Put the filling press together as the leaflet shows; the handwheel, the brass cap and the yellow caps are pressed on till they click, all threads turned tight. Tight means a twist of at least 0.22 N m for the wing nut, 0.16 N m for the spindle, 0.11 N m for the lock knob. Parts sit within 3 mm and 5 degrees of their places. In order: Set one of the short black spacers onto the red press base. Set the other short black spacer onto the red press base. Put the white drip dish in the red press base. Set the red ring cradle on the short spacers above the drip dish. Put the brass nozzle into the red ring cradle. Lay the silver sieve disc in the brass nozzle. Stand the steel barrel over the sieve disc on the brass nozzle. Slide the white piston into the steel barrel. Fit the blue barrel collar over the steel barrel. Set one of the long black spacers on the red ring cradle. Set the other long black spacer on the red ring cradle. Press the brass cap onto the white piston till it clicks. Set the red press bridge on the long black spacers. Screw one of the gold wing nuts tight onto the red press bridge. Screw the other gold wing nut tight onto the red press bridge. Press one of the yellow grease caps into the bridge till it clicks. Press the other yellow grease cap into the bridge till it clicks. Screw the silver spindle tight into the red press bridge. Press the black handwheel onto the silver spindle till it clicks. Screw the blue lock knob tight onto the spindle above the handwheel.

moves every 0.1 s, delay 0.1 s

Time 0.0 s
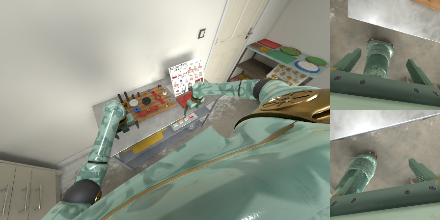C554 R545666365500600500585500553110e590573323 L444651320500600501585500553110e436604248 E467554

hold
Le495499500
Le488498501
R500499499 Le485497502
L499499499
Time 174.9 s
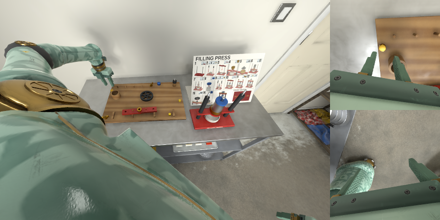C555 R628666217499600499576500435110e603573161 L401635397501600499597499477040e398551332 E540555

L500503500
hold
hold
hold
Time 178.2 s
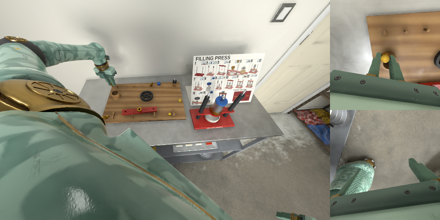C555 R628666217499600499576500435110e603573161 L413627393500600501597500474020e394543329 E540555

L547476484499503500500
L547478484
L547478485499502499500
L547479484499503499500
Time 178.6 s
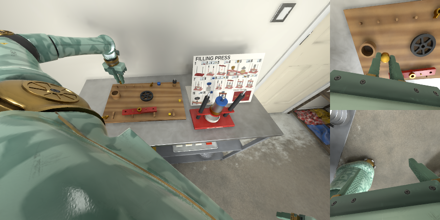C555 R628666217499600499576500435110e603573161 L433617386500600500596500471020e394541329 E540555

L547479484
L547478484500502500500
L547478484500503500500
L547478484499503500500
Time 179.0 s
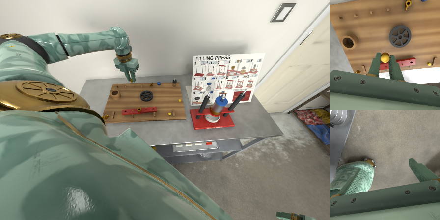C555 R628666217499600499576500435110e603573161 L456606378500600500594500467020e398545332 E540555

L546479485499503500500e523512517
L547479485500503499500
L547480484500502499500
L548484483499502500500
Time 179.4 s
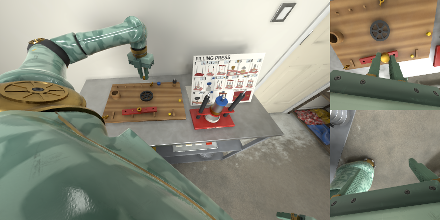C555 R628666217499600499576500435110e603573161 L477597371500600500593500463020e409550340 E540555

L549487483499503500500
L550490484500503500500
L550493483500502500500
L550497483500502500500
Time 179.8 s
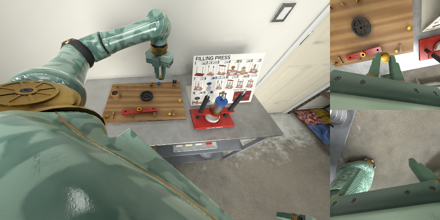C555 R628666217499600499576500435110e603573161 L496593364499600500592500460020e427553347 E540555

L551499483500502499500
L551500483500503499500
L550500483500503499500
L550500483500502499500e548504500
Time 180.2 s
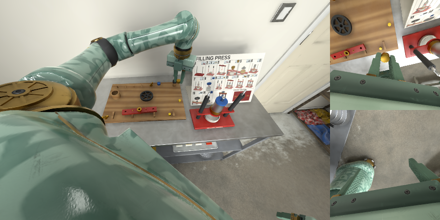C555 R628666217499600499576500435110e603573161 L518593357500600500590500456020e448553350 E540555

L551500483500502499500e550504496
L550500483500503500500e549502493
L550500483e549502489
L550500483501502499500
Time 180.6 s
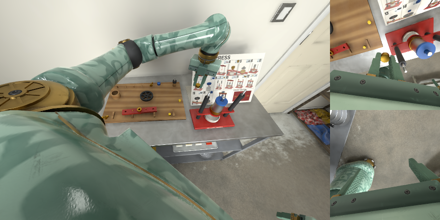C555 R628666217499600499576500435110e603573161 L541593349499600499588501453020e470554347 E540555

L551500483501503499500
L549502483500503499500
L544505485500502499500
L531509490500502499500
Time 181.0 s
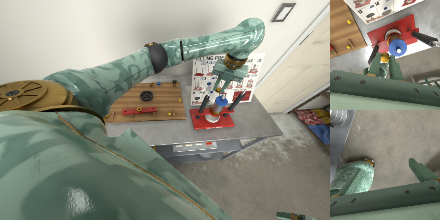C555 R628666217499600499576500435110e603573161 L562594341499600500587501450020e491553338 E540555

L518510494
L507507498
L501503500500500499500
hold
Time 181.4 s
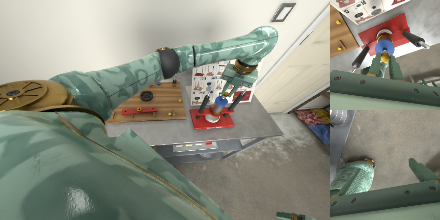C555 R628666217499600499576500435110e603573161 L567597340500600500586500449020e496554334 E540555

hold
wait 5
L499501501
L499503501501500499500
L500504501
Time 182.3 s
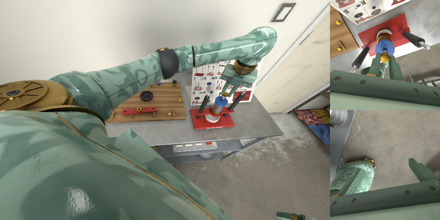C555 R628666217499600499576500435110e603573161 L567598340500600500586500449020e495555335 E540555

L500504501
L500505500
L500505500
L499505500
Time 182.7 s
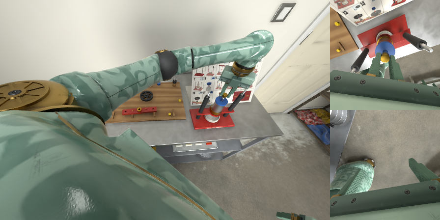C555 R628666217499600499576500435110e603573161 L567600340501600501586500449020e495556334 E540555

L499505500
L499505500
L500505499
L500505499
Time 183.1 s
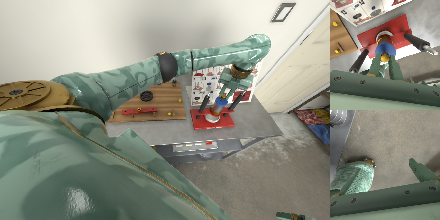C555 R628666217499600499576500435110e603573161 L567603341501600501586500449020e495557334 E540555

L500505500
L499503500
L499502500
hold
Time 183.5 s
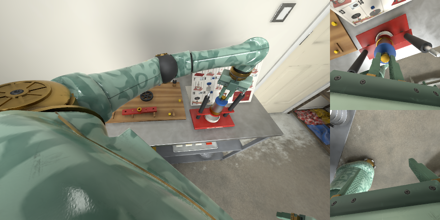C555 R628666217499600499576500435110e603573162 L567604341501600501586499449020e495558334 E540555

hold
L499505500
L499508500
L499510500
L499512500
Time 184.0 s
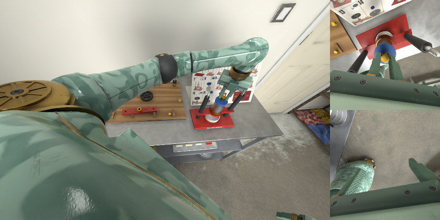C555 R628666218499600499576500435110e604573162 L567604341502600501586499449020e495558334 E540555

L499512500500500501500
hold
hold
hold
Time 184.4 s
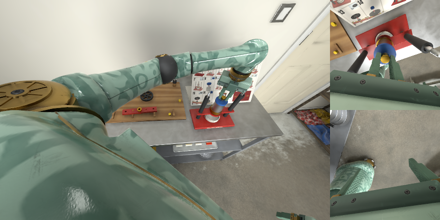C555 R628666218499600499576500435110e604573162 L567605341501600502586500449020e495559334 E540555

L499504500
L499500500499500501515
L499499500
L499499500500500500500
hold
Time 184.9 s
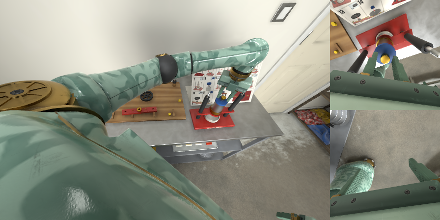C555 R628666217499600499576500435110e603573161 L567605340501600501586500449035e494558334 E540555

hold
L500496500
L500492500
L499490500
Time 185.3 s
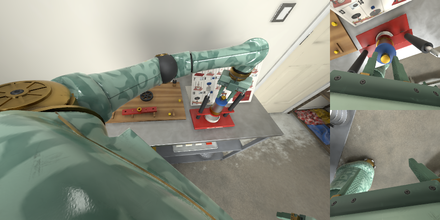C555 R628666217499600499576500435110e603573161 L567603340501600501586500449035e495557334 E540555

L499491499
L500494500
L500498500
hold
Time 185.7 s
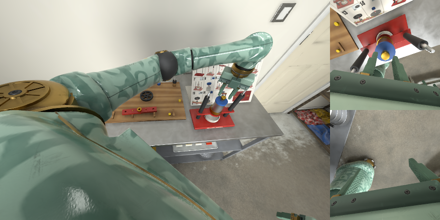C555 R628666217499600499576500435110e603573161 L567600341501600501586500449035e495556334 E540555

L499500499500500500465
hold
hold
hold
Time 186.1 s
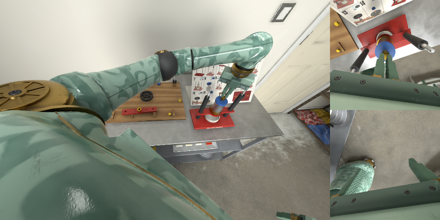C555 R628666217499600499576500435110e603573161 L567600340501600501586500449000e495556334 E540555

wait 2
L500503500
L500506500
L500507500
L499507500e500508498
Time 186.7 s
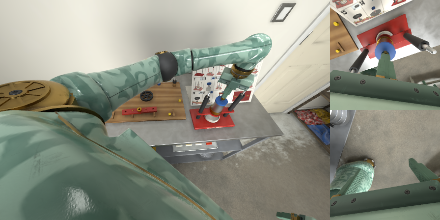C555 R628666217499600499576500435110e603573161 L567602340501600501586500449000e495557334 E540555

L499511500
L500513500
L499514501
hold
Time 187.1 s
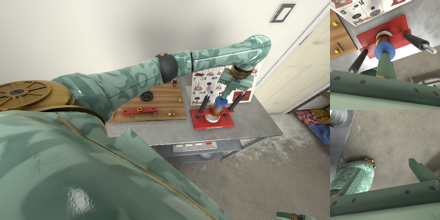C555 R628666218499600499576500435110e604573162 L568602341502600501586499449000e495558334 E540555

hold
L499515501
L499517501
L499518501
L499519501
L499520501
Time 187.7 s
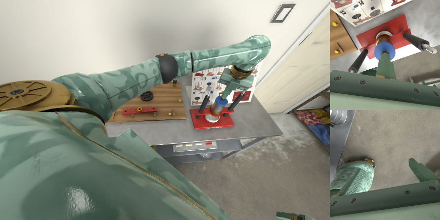C554 R628666218499600500576500435110e604573162 L568602341502600501586499448000e496558334 E540555

hold
hold
hold
L499521501
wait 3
L498515501
L498510501
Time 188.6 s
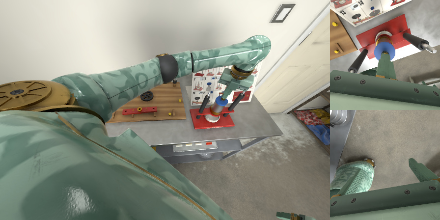C555 R628666218499600499576500435110e604573162 L567602341502600501586499449000e495558334 E540555

L499509502
L499509501
hold
hold
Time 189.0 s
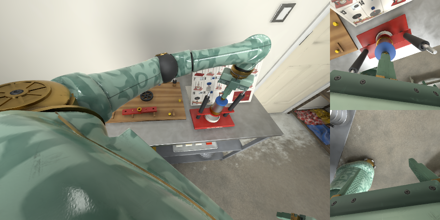C555 R628666218499600499576500435110e604573162 L567602341501600501586499449000e495558334 E540555

L499504501
L499501500500500501536
L500500500
hold
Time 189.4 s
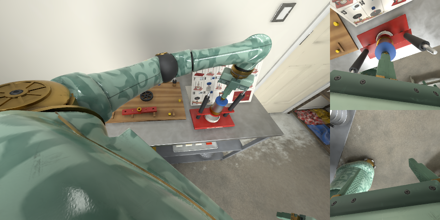C555 R628666217499600499576500435110e603573161 L567602340500600501586500449036e495557334 E540555

hold
hold
L499503500
L499506500
L500507501
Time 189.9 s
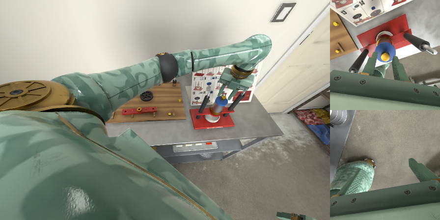C555 R628666217499600499576500435110e603573161 L567603340500600501586500449036e495558334 E540555

L500507501
L500505500
hold
hold
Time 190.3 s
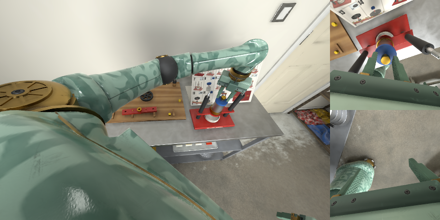C555 R628666217499600499576500435110e603573161 L567605341500600501586500449036e495559333 E540555

L499499500500500500473
hold
hold
hold
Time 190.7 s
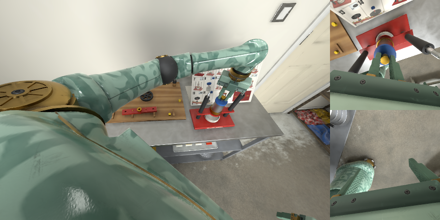C555 R628666217499600499576500435110e603573161 L567605341500600501586500449020e495559333 E540555

hold
hold
L500500500
L500501500
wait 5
L500500499
hold
L499499500
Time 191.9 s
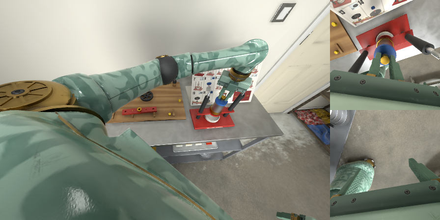C555 R628666217499600499576500435110e603573161 L567605341500600501586500449020e495559333 E540555

hold
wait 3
L500498500
L500497500
L500497499
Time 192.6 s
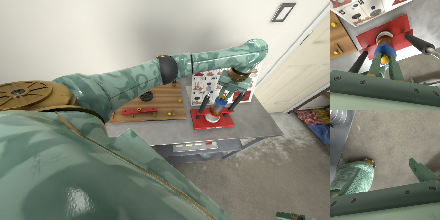C555 R628666217499600499576500435110e603573161 L567605341500600501586500449020e495559333 E540555

hold
hold
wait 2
L499501500500500499515
L499502500
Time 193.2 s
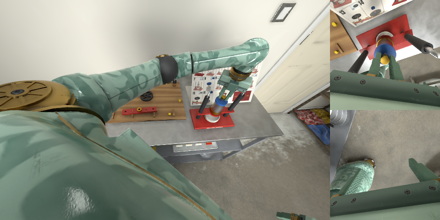C555 R628666217499600499576500435110e603573161 L567604341500600501586500449020e495559334 E540555

hold
hold
hold
L499490500
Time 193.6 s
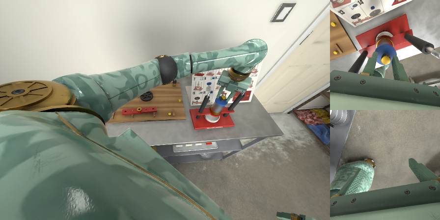C555 R628666217499600499576500435110e603573161 L567605341501600501586499449035e494559334 E540555

L497480501499499501500
L487475506499497501500
L475478512500495500508
L464492518500495500500
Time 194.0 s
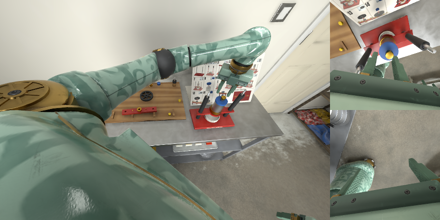C555 R627666217499600499576500435110e603573161 L561596344501600501588500452043e490554338 E540555

L457506522499495500500
L456515522499495500500e458515515
L456519521500496500500
L456519519500496501500
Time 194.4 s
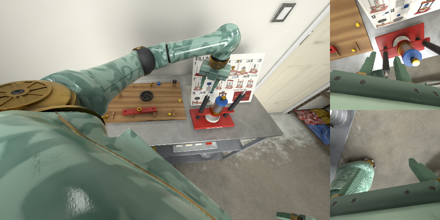C555 R628666217499600499576500435110e603573161 L541602354501600500591499459043e471559345 E540555

L455518517500496501500
L453518513500496501500
L453517508499495500500
L452515502499495500500e453509498
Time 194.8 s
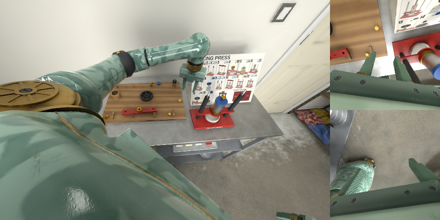C555 R628666217499600499576500435110e603573161 L520610359501600500594499466043e451563348 E540555

L451514498500496501500
L451514494500496501500
L451513491500496500500
L451512490500496500500
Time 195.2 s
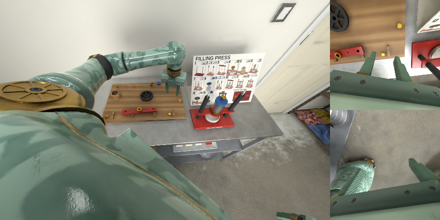C555 R628666217499600499576500435110e603573161 L498616357501600501596499472043e429564345 E540555

L451512491499496501500
L452513491499496501500
L452513491500496500500
L451513490500496500500
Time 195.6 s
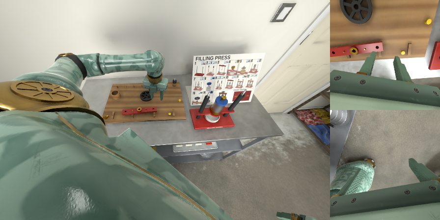C555 R628666217499600499576500435110e603573161 L480621353501600500597499477043e409558338 E540555

L451513491500496500500
L454514492500496500500
L460516492500496500500
L474517495
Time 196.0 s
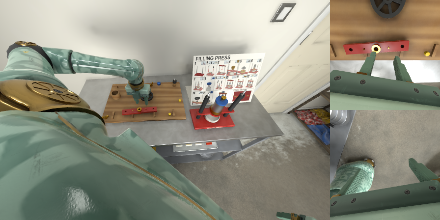C555 R628666217499600499576500435110e603573161 L458629349501600501599499483043e395545330 E540555

L487516497499498501500
L496509499
L500503500500500500500
L500500500
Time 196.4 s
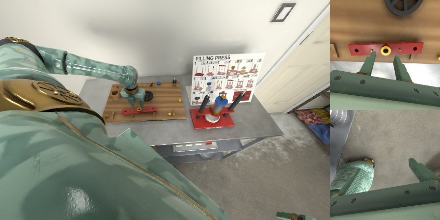C555 R628666217499600499576500435110e603573161 L457632349500600500599500484043e394545329 E540555

hold
L500501500
L501507501
L501513502
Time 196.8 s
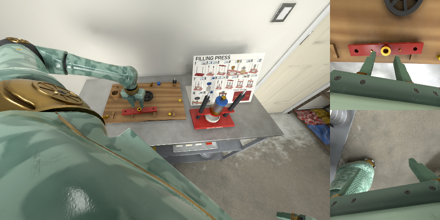C555 R628666217499600499576500435110e603573161 L457634350500600500599500484043e395546329 E540555

L500516502
L500516502
L501513501
L500509500
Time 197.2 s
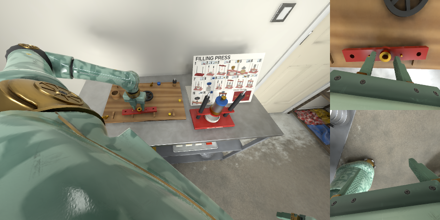C555 R628666217499600499576500435110e603573161 L457641350500600500599500484043e396550330 E540555

L500505500
hold
hold
L499500499501500500471
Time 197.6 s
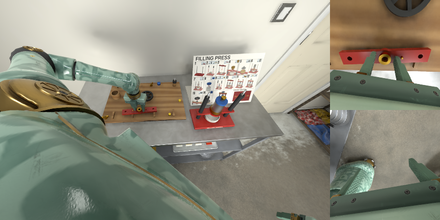C555 R628666217499600499576500435110e603573161 L457642350500600500599500484043e397551330 E540555

hold
L500499500
hold
hold
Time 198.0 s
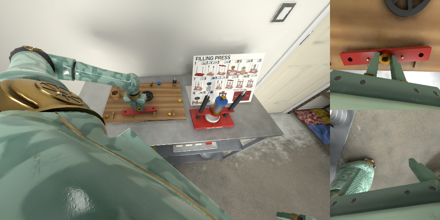C555 R628666217499600499576500435110e603573161 L457642350500600501599500484025e397551330 E540555

hold
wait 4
L502488499
L505477499499500501500
L515469498
